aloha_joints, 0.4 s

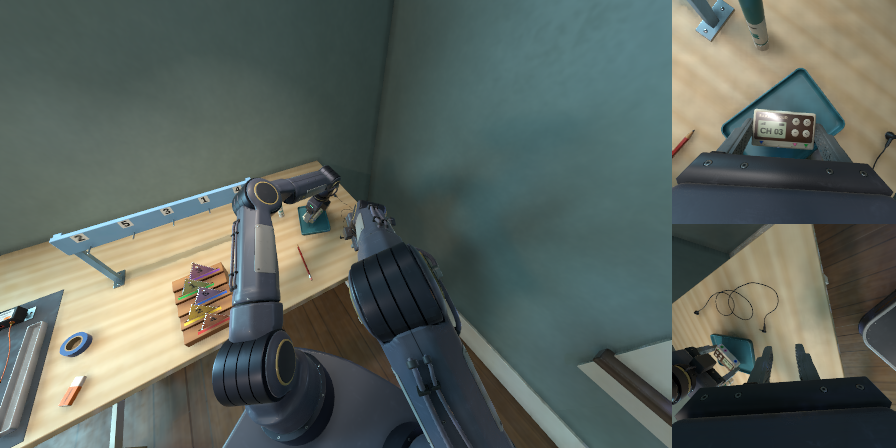R joints -67 69 -44 76 41 40 64, 507 201 116, 30 27 -91, -68 -61 -40, 32. L joints 27 61 31 56 108 -73 101, 622 430 45, 2 36 -93, 100 -6 0, 85. Torso joints 524. Camera 45 38 717, 61 30 -73, 44 -90 0
[0.475, 1.071, 0.536, 0.976, 1.879, -1.276, 1.765, 0.77, -1.161, 1.201, -0.770, 1.326, 0.719, 0.694, 1.112, 0.29, 0.524]

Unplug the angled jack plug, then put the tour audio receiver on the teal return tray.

[0.483, 1.112, 0.521, 0.972, 1.860, -1.235, 1.783, 0.68, -1.192, 1.162, -0.787, 1.380, 0.696, 0.721, 1.117, 0.29, 0.524]
